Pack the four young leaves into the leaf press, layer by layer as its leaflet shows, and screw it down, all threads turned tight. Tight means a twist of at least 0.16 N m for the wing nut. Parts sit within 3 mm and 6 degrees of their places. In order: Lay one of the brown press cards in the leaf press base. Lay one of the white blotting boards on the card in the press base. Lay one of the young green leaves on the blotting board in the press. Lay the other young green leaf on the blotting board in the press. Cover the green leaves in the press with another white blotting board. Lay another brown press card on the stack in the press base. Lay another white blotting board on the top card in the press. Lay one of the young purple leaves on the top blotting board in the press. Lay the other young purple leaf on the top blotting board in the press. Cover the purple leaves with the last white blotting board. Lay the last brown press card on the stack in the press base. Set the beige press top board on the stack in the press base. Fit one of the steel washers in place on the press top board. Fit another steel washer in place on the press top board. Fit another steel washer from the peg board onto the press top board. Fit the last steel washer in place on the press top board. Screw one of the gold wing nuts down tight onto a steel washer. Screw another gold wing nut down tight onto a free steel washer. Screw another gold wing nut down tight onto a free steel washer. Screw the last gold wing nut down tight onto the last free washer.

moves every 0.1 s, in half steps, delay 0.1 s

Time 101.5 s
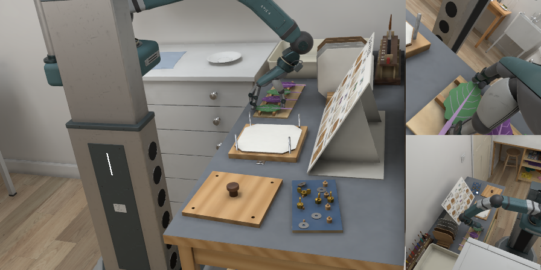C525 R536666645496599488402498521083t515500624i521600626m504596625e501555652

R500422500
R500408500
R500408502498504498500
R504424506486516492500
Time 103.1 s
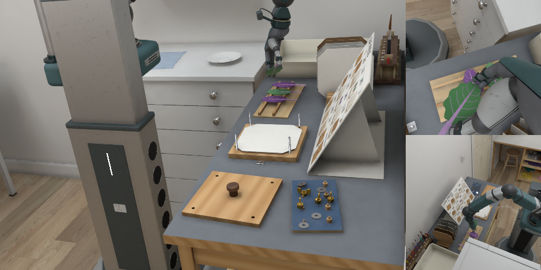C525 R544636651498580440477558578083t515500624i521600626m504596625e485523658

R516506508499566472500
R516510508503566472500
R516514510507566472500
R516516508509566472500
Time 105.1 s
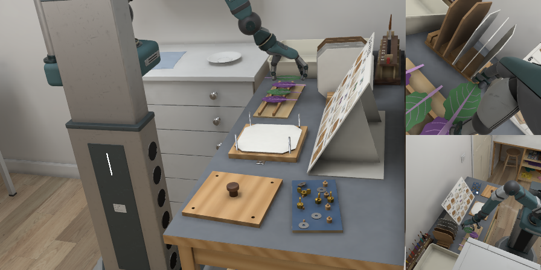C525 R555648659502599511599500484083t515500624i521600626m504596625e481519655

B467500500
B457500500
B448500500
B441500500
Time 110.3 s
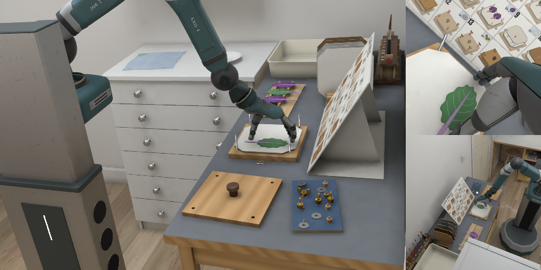C525 R530659575501599512598501480096t515488623i521606624m504606625e461530573

R498418500
R500442500
hold
hold
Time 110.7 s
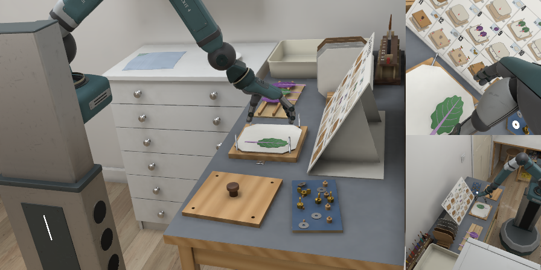C525 R529646575501599512598501480096t515488623i521606624m504606625e453520573

hold
hold
hold
hold
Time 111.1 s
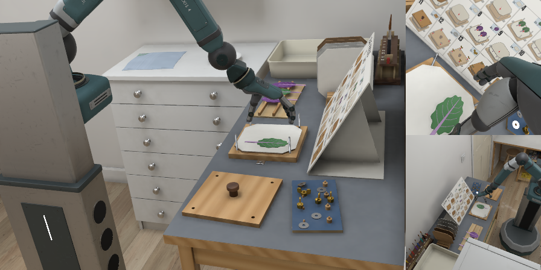C525 R530646575501599512598501480096t515488623i521606624m504606625e453520573

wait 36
R496494502486478510500
R492490504473456523500
R490488504467442529500
R490490504469440529500
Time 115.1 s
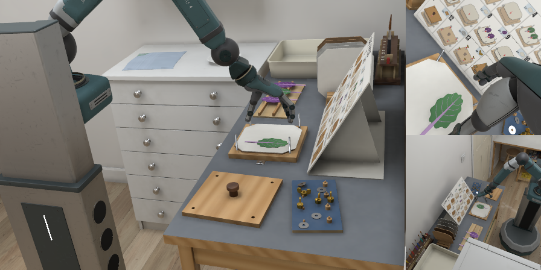C525 R529645575493600502600507495096t515488623i521606624m504606625e453519574

R490490502473440527500
R488492502475440527500
R486492504477436529500
R486490504481436529500
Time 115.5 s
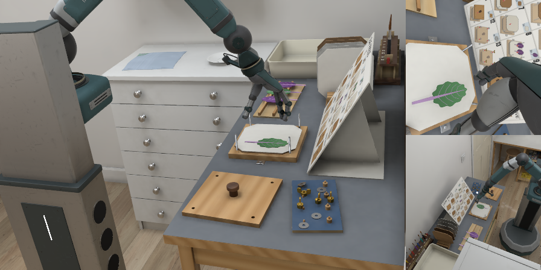C525 R526643575478594475590529533096t515488623i521606624m504606625e453520576

R486490502483436527500
R486492500487436526500
R484492500489434526500
R484492500491434528500
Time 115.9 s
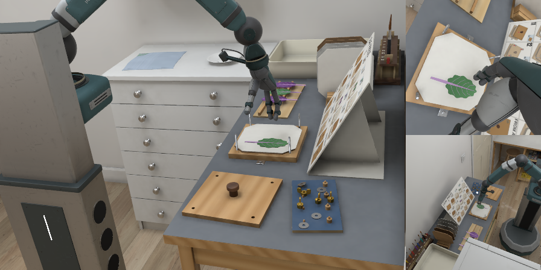C525 R523641574478585453559550563096t515488623i521606624m504606625e455522577

R484494500495434528500
R484498498497434528500
R484502498501434528500
R482506497503434528500
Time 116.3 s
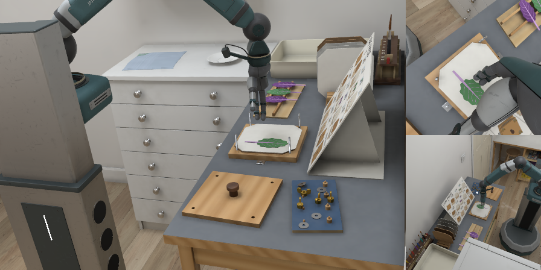C525 R520640574486580441519560578096t515488623i521606624m504606625e457525579

R482508497507434528500
R482508497511436528500
R482510497513436530500
R484510496517436530500
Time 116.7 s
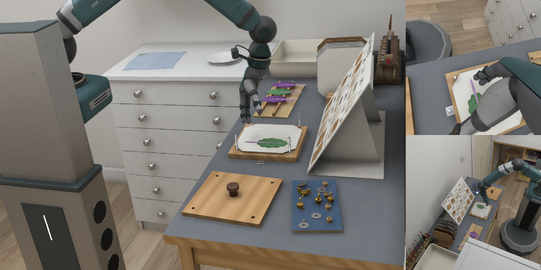C525 R516641573501581442463554575096t515488623i521606624m504606625e460529580

R484508494521438529500
R484508494523440531500
R486508494527442531500
R486510494531444531500
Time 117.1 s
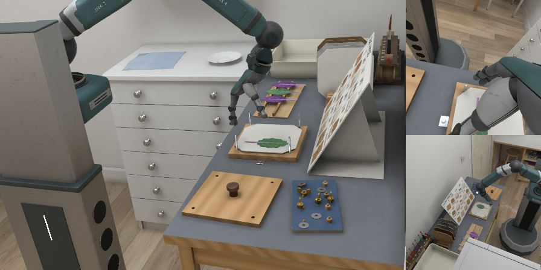C525 R513643572506590456423532556096t515488623i521606624m504606625e464534579

R486510492535446531500
R488508492535450529500
R492506496523470517500
R498502500508488506500
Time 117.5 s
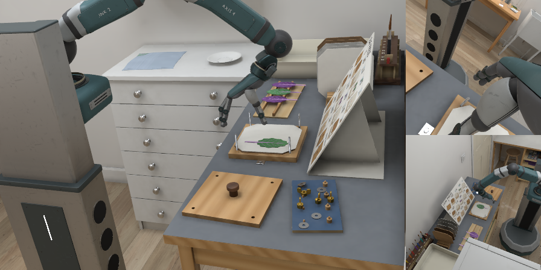C525 R510645572498598480403503525096t515488623i521606624m504606625e468542577

R498500502
R498500502500500500500
hold
hold
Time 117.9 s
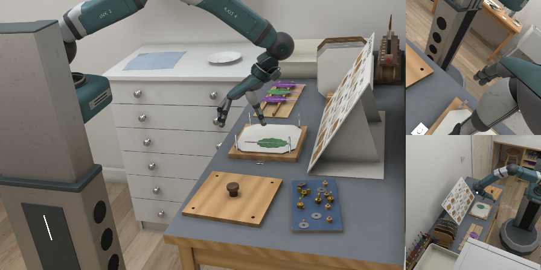C525 R510646572496599484402500520096t515488623i521606624m504606625e468543577

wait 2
B503500500
B511500500
B521500500
B530500500
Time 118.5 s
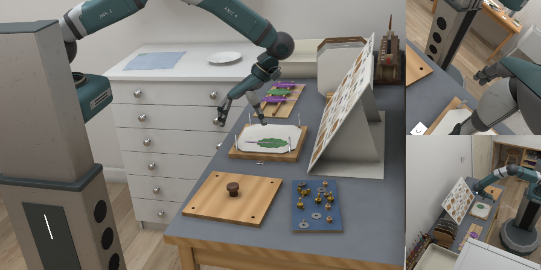C525 R510646573497599484402500520096t515488623i521606624m504606625e469543579

B539500500
B547500500
B554500500
B560500501
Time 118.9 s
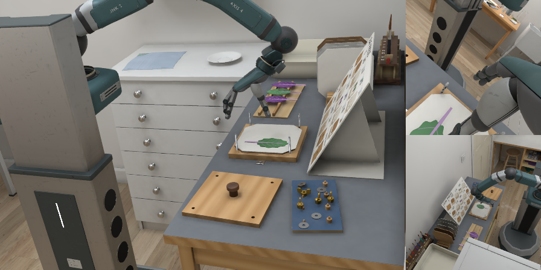C525 R515646587497599484402500520096t515488623i521606624m504606625e474543593

B565500501
B569500500
B572500500
B573500500
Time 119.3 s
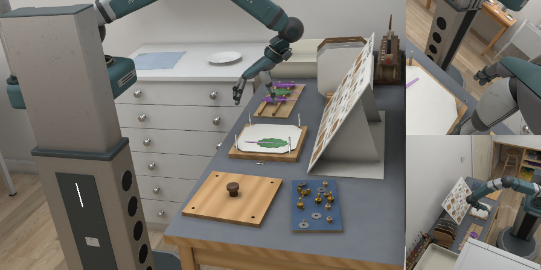C525 R523646609496599484402500520096t515488623i521606624m504606625e483543618

B573500501
B572500500
B570500500
B565500500
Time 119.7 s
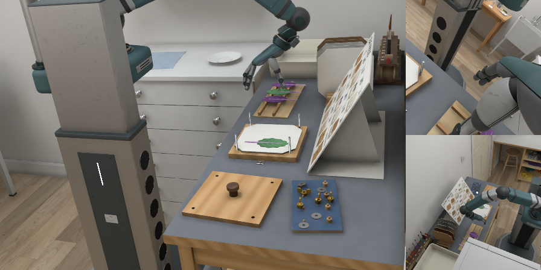C525 R534646641496599483402500520096t515488623i521606624m504606625e493543647

B560500501
B554500501
B547500500
B539500500
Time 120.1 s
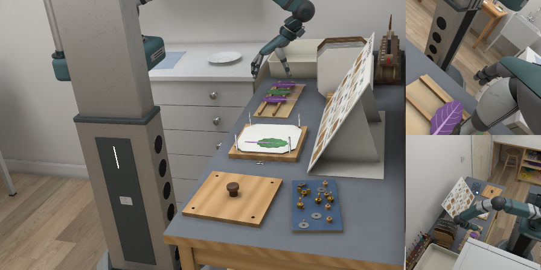C525 R543646666496599483402500520096t515488623i521606624m504606625e501543671

B530500500
B521500500
B511500500
hold
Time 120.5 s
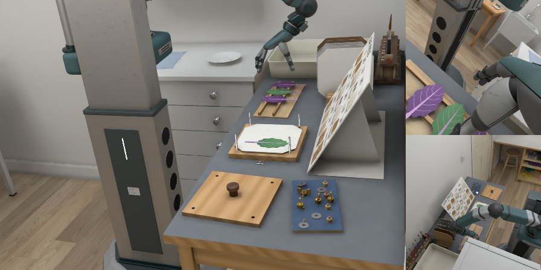C525 R547646678496599483402500520096t515488623i521606624m504606625e506543683

hold
hold
hold
hold
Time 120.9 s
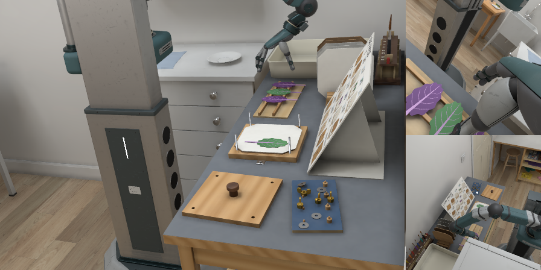C525 R548646679497599484402500520096t515488623i521606624m504606625e506543684

hold
hold
hold
R508528504498502500500
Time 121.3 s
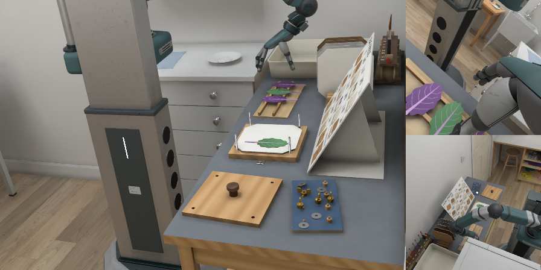C525 R548646679497599483402500520096t515488623i521606624m504606625e506543684

R514554508496502500500
R512546506
hold
hold
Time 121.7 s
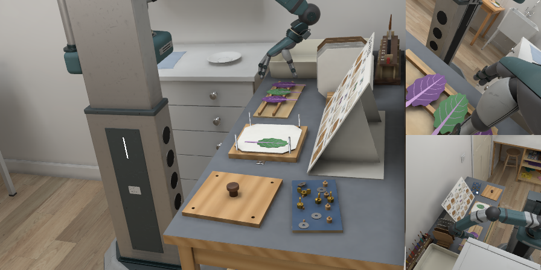C525 R550653680496598482402500521096t515488623i521606624m504606625e509550685

R500498500500500500500
hold
hold
hold
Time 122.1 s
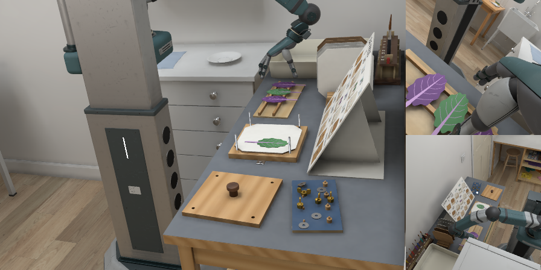C525 R550653680496598482402500521096t515488623i521606624m504606625e509550685

hold
hold
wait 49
R500538496
R500574492502500502500
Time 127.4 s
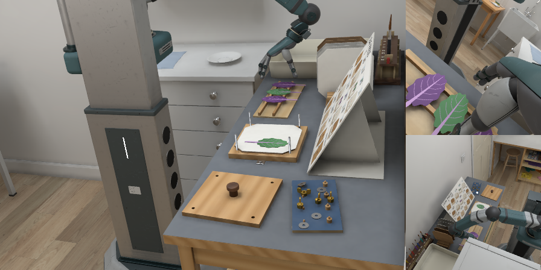C525 R550653680496598482402500521096t515488623i521606624m504606625e509550685

R500574494
R500546498
R498520500
hold
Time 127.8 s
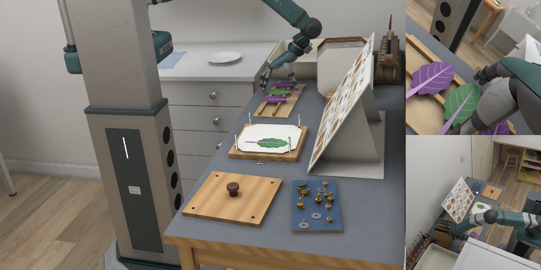C525 R550666679494598483402498521096t515488623i521606624m504606625e512560684

hold
Rt500507501i500493501m500495500
hold
Rm500495500
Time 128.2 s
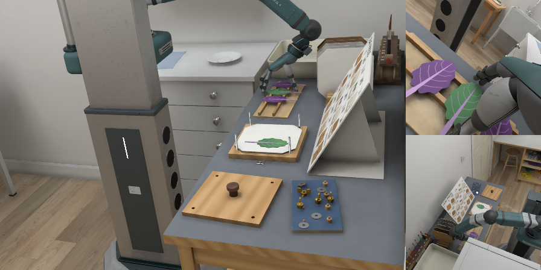C525 R550667679495598483402499521096t515488623i521605624m504606625e512560684

Rt500504500m500499500
Ri500498500m500499500
Rt500505500i500495500m500495500
hold
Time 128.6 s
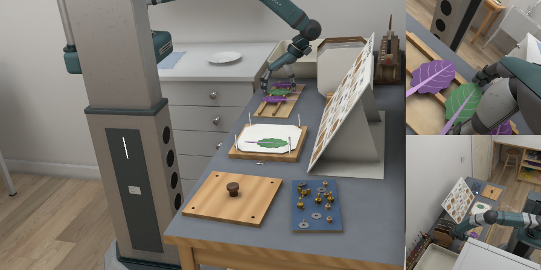C525 R550667679495598483402499521087t516497624i521597625m504601625e512560684

Rm500495500
Rt500504500m501500500
hold
Rm500501500
Rm500499500
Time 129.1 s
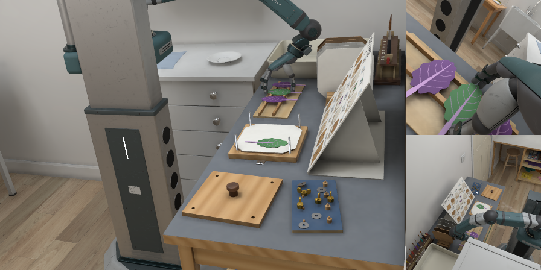C525 R550667679495598483402499521081t516500624i521595625m504598625e512560684

Rt500502500m500499500
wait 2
R500490500
R500476500t500501500
R500448500
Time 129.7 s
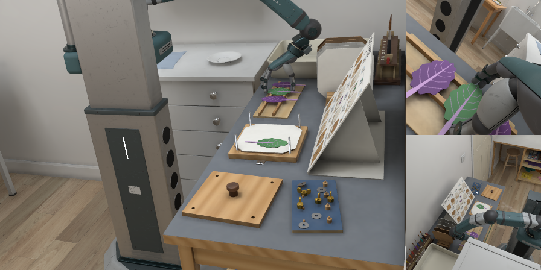C525 R550665679495598483402499521081t516500624i521595625m504598625e512560684

R500424500
R500408500
R500408502498502498500
R502424506486516490500t500501501
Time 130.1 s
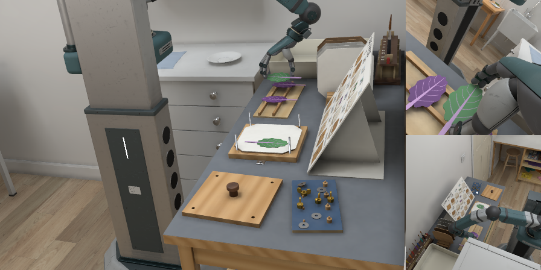C525 R550650679496598483402499521081t516500624i521594625m504598625e509549684

R504442512475532481500
R508466518467544475500
R511484520467552471500t500503500i500498500m500498500
R510494518469556469500m500497500
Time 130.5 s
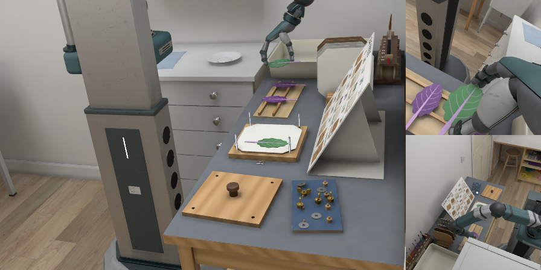C525 R551639681503594465411519542081t516500625i521594625m504598625e503537686

R510494518473558469500
R512492516477560469500t499498500i500501500m500497500
R514492514479562469500m500498500
R512494510485552474500
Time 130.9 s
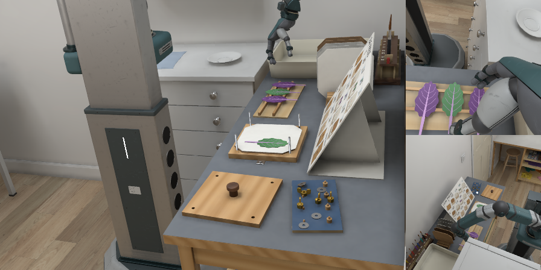C525 R554637684504584446443547567077t515502624i521593625m504595625e499531689

R506498504494528486500
hold
R500500498
R500500500t500498500i500503500m500502500
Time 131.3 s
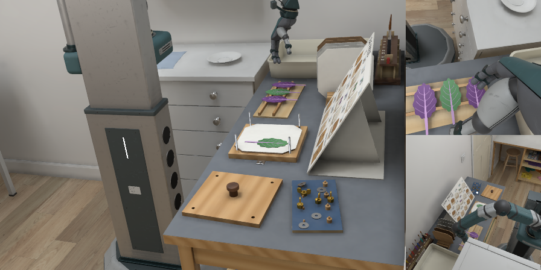C525 R555637685501581441460554574079t515500624i521593625m504594625e497528689

R494504496504482510500t500488498i500510500m500512500
R488510488511456522500
R486514482519440530500t500491499i500508499m500509500
R483514480523438531500
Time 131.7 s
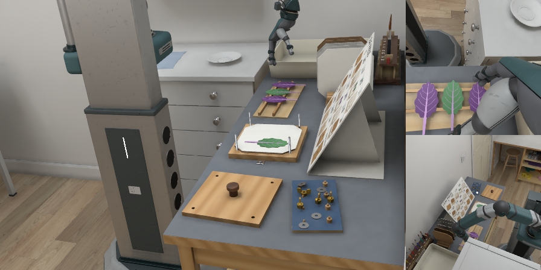C525 R553638684504584446441545567096t515490623i521603625m504605625e499530689

R484512482527440531500
R484512482531442533500
R486520482533446533500
R488530482535450531500
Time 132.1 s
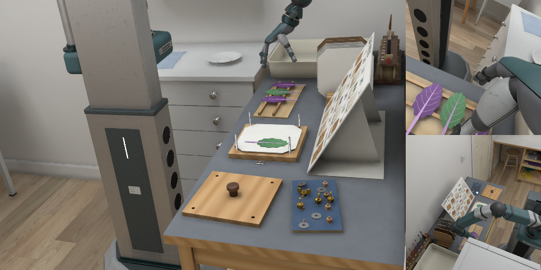C525 R550641680503594467410517540096t515488623i521604625m504606625e503536686

R492546488527464521500
R496562496514482510500
R498552502
hold
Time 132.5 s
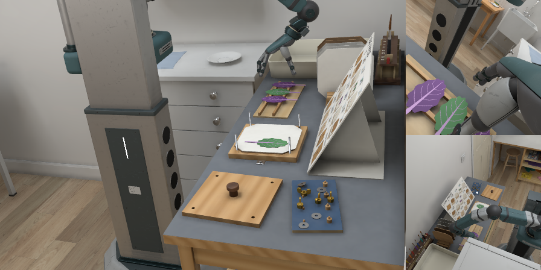C525 R548652678495598482402499521096t515488623i521604625m504606625e508547684

hold
hold
R500526500500500500500
R500552500
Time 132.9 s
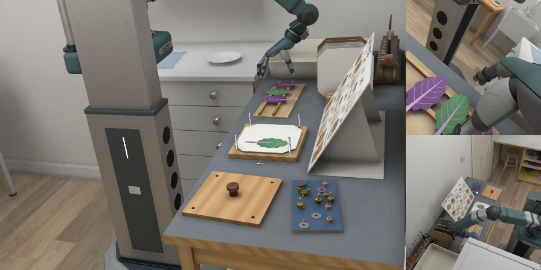C525 R548653679496598482402500522096t515488623i521604625m504606625e508548684

R502558498
R502548498
R500536500
R498526500500498500500
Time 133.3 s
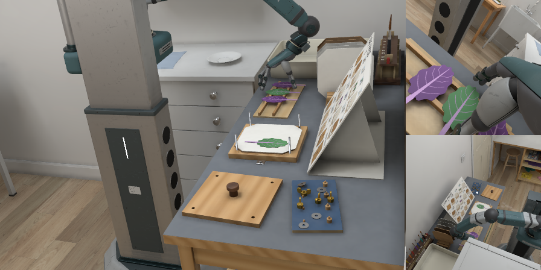C525 R548664678496598482402499522096t515488623i521604625m504606625e511556684

R500514500
hold
R500500500500500500500
Rt500508502i500495501m500495500
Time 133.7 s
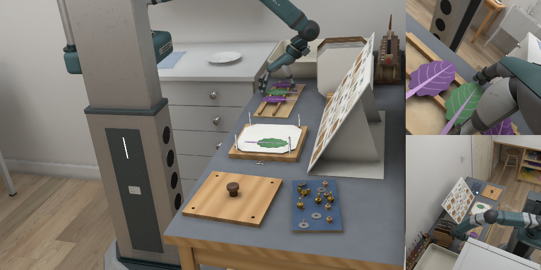C525 R548667679496598483402499521096t515488623i521604625m504606625e511559684

Ri500495501
Rt500506501i500497500m500495500
Rm500496500
hold
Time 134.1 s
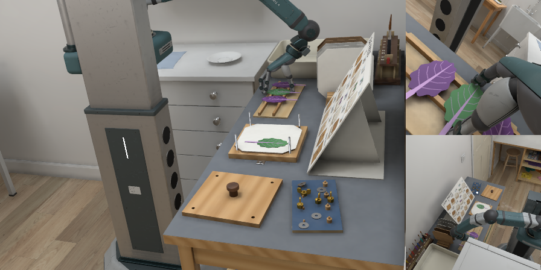C525 R548667679495598483402499521088t515495625i521595627m504600625e511559684

Rm500498500
Rt500502500i500507498
hold
Rt500505500i501498498m500495500
Rt500501500i501499499m500499500
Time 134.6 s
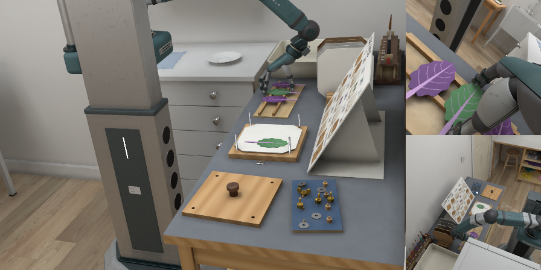C525 R548667679495598483402499521086t515497625i521598627m504599625e511559684

Rt500502500i500504499m500499500
Rt500504500i500504500m500498500
Rt500503500
hold
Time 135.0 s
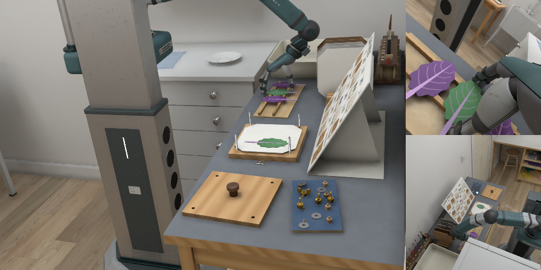C525 R548667679495598483402499521083t515500624i521600626m504596625e511559684

Rt500502500
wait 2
R500490500
R500476500
R500448500
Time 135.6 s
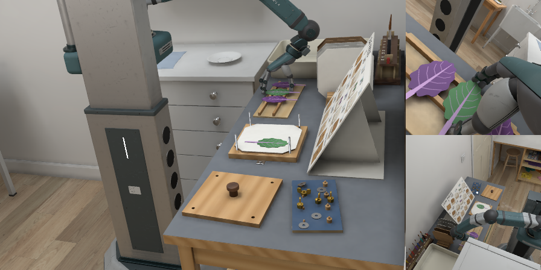C525 R548667679495598483402499521082t515501624i521600626m504595625e511559684

R500422500
R500408500
R500410502498502498500
R502422506488516490500
